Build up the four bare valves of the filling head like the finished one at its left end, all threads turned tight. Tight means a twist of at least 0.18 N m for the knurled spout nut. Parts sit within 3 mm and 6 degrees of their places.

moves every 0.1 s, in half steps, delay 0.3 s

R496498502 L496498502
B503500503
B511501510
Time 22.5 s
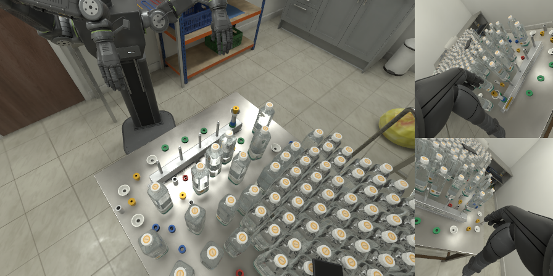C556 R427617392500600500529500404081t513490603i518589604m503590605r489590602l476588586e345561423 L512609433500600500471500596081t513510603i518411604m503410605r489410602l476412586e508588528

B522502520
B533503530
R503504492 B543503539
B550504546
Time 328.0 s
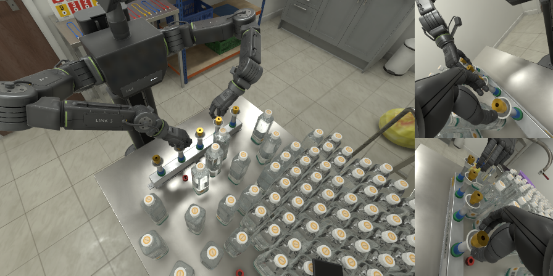C556 R476664355500600500600500509035t512515604i520563605m505563605r491534555l482533549e388588332 L515653386500600500588500548038t513486605i520436606m505436605r492466555l482467550e540606469

Rt500504500i500496500m500495500
Rt500504500m500495500
Rt500499500i500496501m500500499
Rt500499500i500496500m500500499
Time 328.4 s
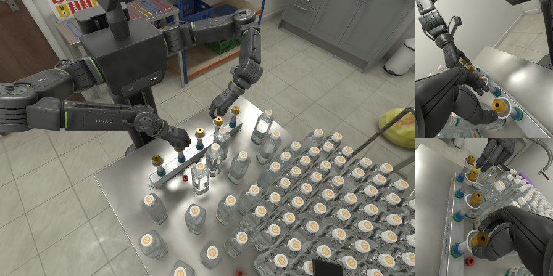C556 R476663355500600500600500509026t512520604i520559605m505558605r491534555l482533550e388589331 L515653386500600500588500548038t513486605i520436606m505436605r492466555l482467550e540605469

Ri500495500
Rt501508499i500497499m500496499
Rt501516496i499493498m500492498r500500498l500501498
Rl501500498
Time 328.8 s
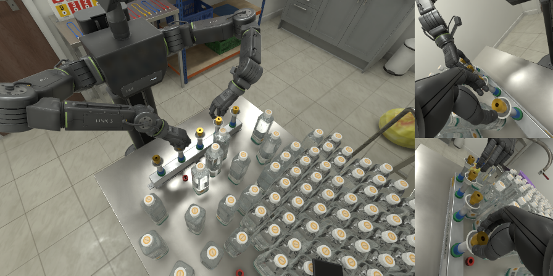C556 R477663355500600500600500509023t512520605i520554606m505557605r491534555l482533550e388589331 L515653386500600500588500548038t513486605i520436606m505436605r492466555l482467550e540605469

R498500502500502500500t501517495i498492497m500492497r500500497l501500498
R498500502500514500500t502519494i498490497m500490496l501500498e502510496
R498500502500526500500t502520494r500500498e501516494
R498500502500538500500t502520493i499490497r500500498l500500498
R498500500500542500500r500500498l500500498
R500498500500544498500t504523492i498489496m499488495r500500498
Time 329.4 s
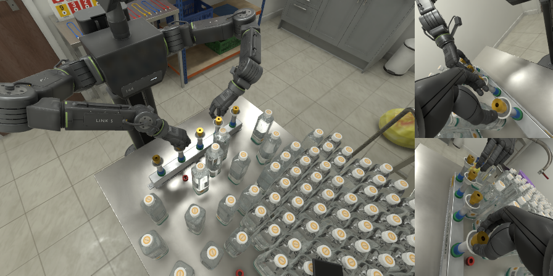C556 R477664355500600500600500507020t512523604i520554605m505556605r492534553l483533547e388589331 L515653386500600500588500548038t513486605i520436606m505436605r492466555l482467550e540606469

R500498500500544498500t505520494i498491497m499489496r500500498l500501498
R500498500500544500500t507521493i498491497m499488495r500501498
R500500498500544500500t509524491i498490496m499487494
R498498498500544500500t511527490i497489496m499485494r500501498l500501499
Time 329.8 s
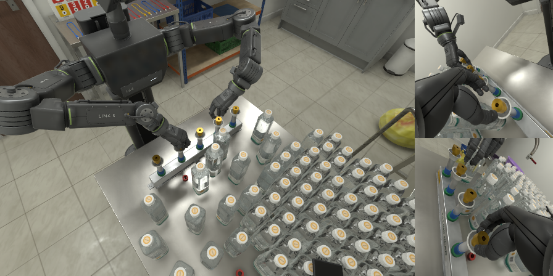C556 R477664355500600500599500485019t509523604i521553605m506556605r492533550l482533545e389591331 L515653386500600500588500548038t513486605i520436606m505436605r492466555l482467550e540606469

R498498498498542500500t512528488i497488495m499485493
R498498498498530500500i497489496r500501499
Rt514528488
hold
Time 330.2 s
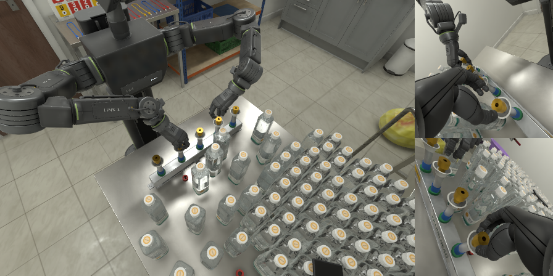C556 R477664355500600500592500462018t507523604i521552605m506556605r492534548l482534544e393591331 L515653386500600500588500548038t513486605i520436606m505436605r492466555l482467550e540606469

hold
hold
R496498496500502500500
R496498496500512500500
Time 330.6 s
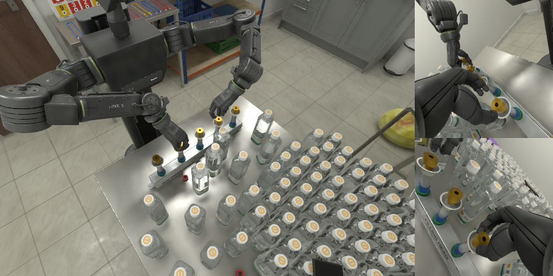C556 R477664355500600500587500451018t508523604i520552605m507556605r492535547l482535543e395590332 L515653386500600500588500548038t513486605i520436606m505436605r492466555l482467550e540606469

R496498496500524500500e519490506
R498498496500534500500t507527489m498484493r500501499
R496498496500538500500
R496498496500538500500
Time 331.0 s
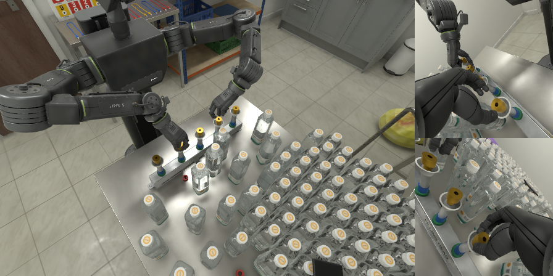C556 R477664355500600500586500450017t513524604i520551605m506556605r492535547l482535543e396590332 L516653386500600500588500548038t513486605i520436606m505436605r492466555l482467550e540606468

R494500495500536500500t502525489i498489496m498481491
R491498493500528500500t496517493m499480491
Rt494511495i499490496m500485494
hold
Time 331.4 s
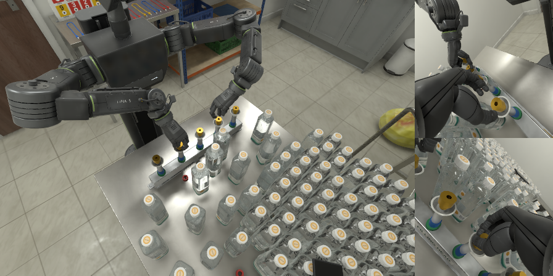C556 R478664356500600500574500433000t522538600i519547603m505555605r492536547l482535543e400589333 L516653387500600500588500548038t513486605i520436606m505436605r492466555l482467550e540605468

Rt494512494i498489496m497486494
Rt494512494m498484494
Rt494512494
R486496499500500502500t494509496i499491496m497486494r499500501
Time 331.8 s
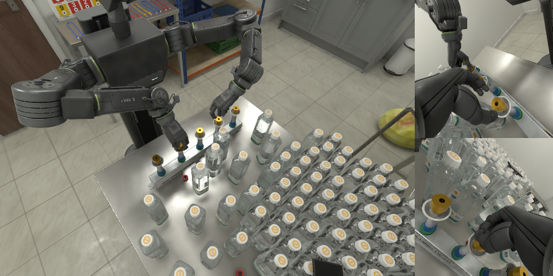C556 R478663355501600500567499426000t523541599i520547604m507553605r492536547l482535543e403588334 L516653386500600500588500548038t513486605i520436606m505436605r492466555l482467550e540605468

R486488499t494496501i500501499m498495497r500499503l500500501
R486478499t491480505i501512501m499506499r500498507l501499505
R486466499t490474505i501515501m500510499r500499505l501498506e487480509
R486462499500482500500t489470505m499510499e470484502
R490470497500448502500t487474502m499507500r500500502l500499503e445498491
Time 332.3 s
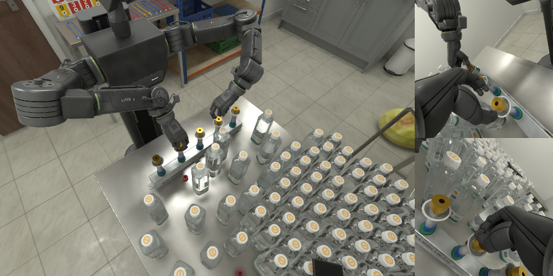C556 R478663355500600500567500426000t523541599i519549604m506554606r492535549l482535544e403588334 L516653386500600500588500548038t513486605i520436606m505436605r492466555l482467550e540605468

R496478498500418500500t496492500i500502500m500502500e428514480
R500488498500400500500t499501500r500500502l500500501e424526476
R498494498500392498500t501506500r500500501e432530478
R498496500500390498500t501504500
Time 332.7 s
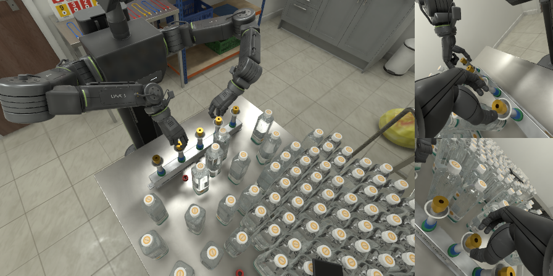C556 R476658355500600500573500432037t513513604i520562605m505564605r492534553l482533549e398586335 L515653386500600500588500548038t513486605i520436606m505436605r492466555l482467550e540606468

R498496500502408498500
R500496500502442498500
R500496500
R498498502500490498500
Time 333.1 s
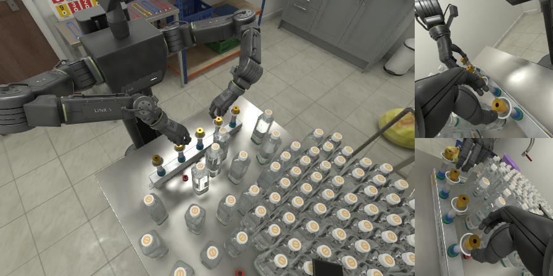C556 R476657355499600500600501490036t512515604i520563605m506564605r492534555l482533550e387590331 L515653386500600500588500548038t513486605i520436606m505436605r492466555l482467550e540606469

R498498502
hold
hold
R498512502
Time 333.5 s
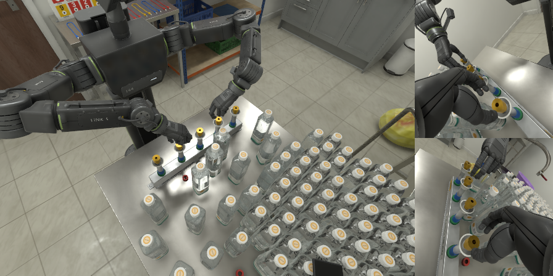C556 R477656354500600500600500509036t512515604i520563605m506564605r492534555l482533550e385593330 L515653386500600500588500548038t513486605i520436606m505436605r492466555l482467550e540606469

R498526502
R498534502
R498534502
R496526502
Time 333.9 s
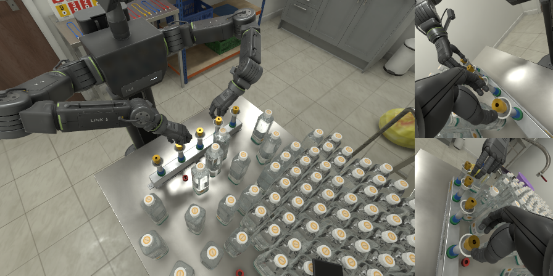C556 R477657354500600500600500509036t512515604i520563605m506564605r492534555l482533550e385593330 L515653386500600500588500548038t513486605i520436606m505436605r492466555l482467550e540605469

R496518502
hold
R498504502
hold
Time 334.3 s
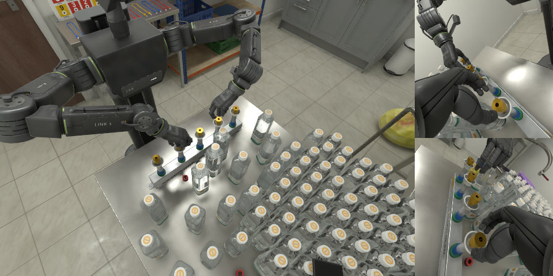C556 R477662355500600500600500509036t512515604i520563605m506564605r492534555l482533550e386595329 L515653386500600500588500548038t513486605i520436606m505436605r492466555l482467550e540605469

Rt501502500i500497500m500498500
Rt501504500i500495500m500496500
Rt500504500i500495500m500496500
Rt500504500i500495500m500496500
Rt500504500i500495500m500496500
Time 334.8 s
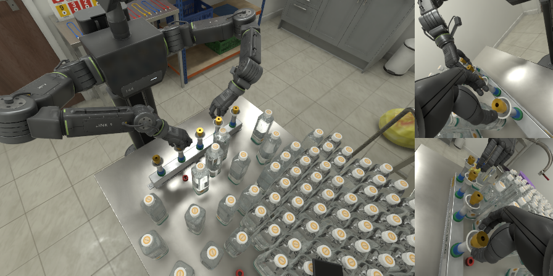C556 R477663355500600500600500509035t512515604i520562605m506563605r492534555l482533550e386596328 L515653386500600500588500548038t513486605i520436606m505436605r492466555l482467550e540605469

Ri500495500m500496500
Rt500504500i500495500m500496500
Rt500499500i499500500m500496500
Rt500506499i499496499m500498499
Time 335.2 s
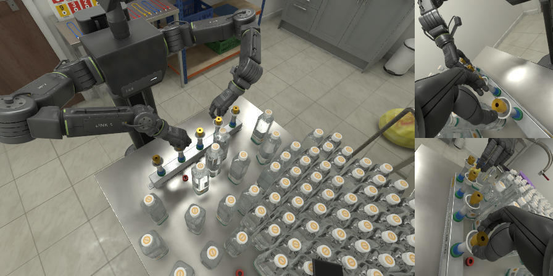C556 R477663355500600500600500509026t513519604i520557605m506559605r492534555l482533550e386596328 L515653386500600500588500548038t513486605i520436606m505436605r492466555l482467550e540605469

Rt501517495i498491497m499493497r500500498l500500498
Rt503526491i498486495m499490495l501500498
Rt502520494i498489497m499492497r500500498
R498498500500504500500t502520493i498488496m500491496r500500498l501500498
R498498500500514500500t502521493m500490496r500500498
R498500500500528500500r500500498l500500498
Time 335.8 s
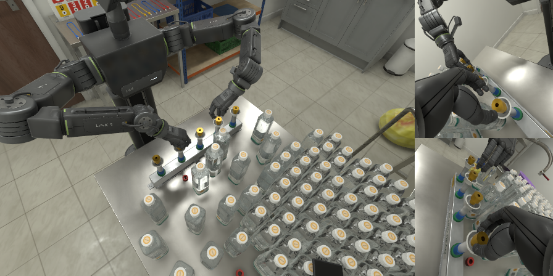C556 R477663355500600500600500509019t513523604i520553605m505555605r492534553l482533548e386596328 L515653386500600500588500548038t513486605i520436606m505436605r492466555l482467550e540605469

R498500500500536500500t502522492i498487495r500500498l500500498e513486507
R498498500500542500500m499489496r500500498
R498498498500544500500t504524492r500500498l500500498
R498498498500544500500t506527490i498486495m499487495r500500498l500501498
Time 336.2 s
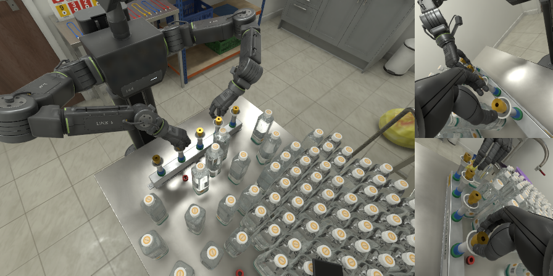C556 R477663355500600500600500500019t512523604i520553605m505555605r492534551l483533546e387595328 L515653386500600500588500548038t513486605i520436606m505436605r492466555l482467550e540605469

R498498498500544500500t507528489m500486494r500501498
R498500498500544500500
R498500498500544500500t509528489l500501499
R498498498500542500500
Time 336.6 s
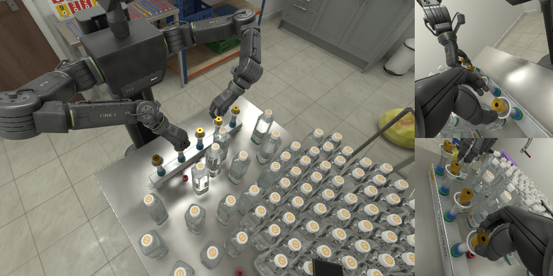C556 R477663355500600500598500480018t509523604i520552605m505556605r492534549l482533544e389594329 L515653386500600500588500548038t513486605i520436606m505436605r492466555l482467550e540606469

R498498498500530500500t512528489m498485494r499501499
R498498498500518500500
Rt516528488l500501500
hold
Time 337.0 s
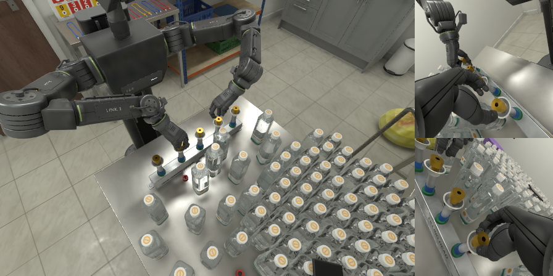C556 R477663355500600500590500457017t506523604i521550605m506556605r492535548l482534543e393593330 L515653386500600500588500548038t513486605i520436606m505436605r492466555l482467550e540606469

hold
R496500498t514522493i497491497m499488496 L479500484504476498500t500499500
Rt505508499i499497499m500496499 L459500467506448496500
Rt500499500i500501500m500501500 L442502453509418493500e486450479
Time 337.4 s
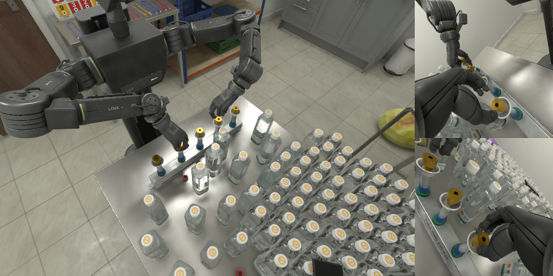C556 R477663355500600501587500451017t505524603i521550605m505556605r491536547l482535543e395593330 L515653386500600500588500548038t513486605i520436606m505436605r492466555l482467550e540606468

Rt500499500i500501500 L436502449511402493500e477426470
Rt501498500i500502500m500502500 L433500447511392493500e462402453
R496496498t501498500i500502500m500502500 L436500449509392493500e450398436
R490476495500496500500t502495500i500507500m500505500r500499501l500499501e484484505 L436500451507400493500e447410422
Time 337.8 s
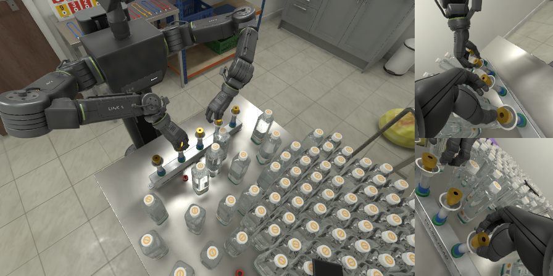C556 R477663355500600500587500450020t504522604i522551605m505557605r491536547l482535543e394593330 L510654381502600505570495571037t513485605i520436606m505436605r492466555l482467550e540603467

R483456487500486502500t505493501i500512500m500508500r500498503l500498502 L442500455505416494500e445424418
R468446477500462506500t506495501i498513500m500505500r500499505l501498505 L457500467504444496500
R455450466501438512500t505499501i498504500m500500499l500500503
R446460456501420514500t503500500i498500500m500499500r500500502l500500502
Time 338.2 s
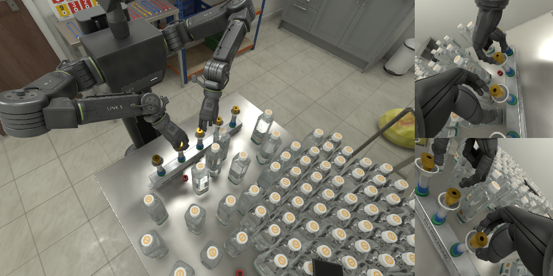C556 R476662354500600500587500451028t506518604i522557605m505561605r491535548l481535543e394593330 L500654373501599513519487597037t513485605i520436606m505436605r492466555l482467550e533587458

R446468454501410514500t502500500r500500502l500500501
R444476453501408512500
R442484453501414512500l501500501
R446498456501434508500r500500502l501500501
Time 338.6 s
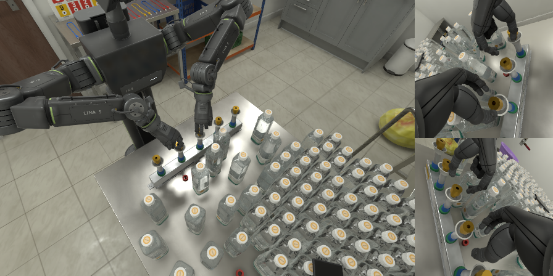C556 R469654348493600500598507482036t511515605i520564605m505563605r491534552l481534547e381591330 L496654370500599514501486599037t513485605i520436606m505436605r492466555l482467550e528581450

R455510466500456506500l500500501
R470514478l500500501
Rr500500501l500500501
hold
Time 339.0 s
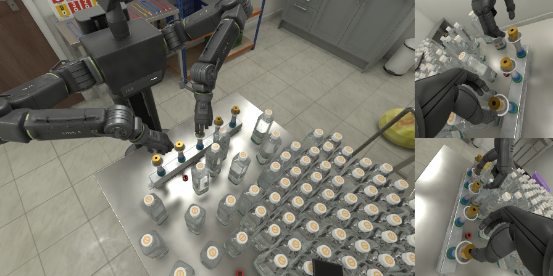C556 R460652341488599497596513525036t512515605i520564605m505563605r491534554l482533548e371598329 L496654370500599514501486599037t513485605i520436606m505436605r492466555l482467550e528581450

hold
hold
hold
hold
R500498504
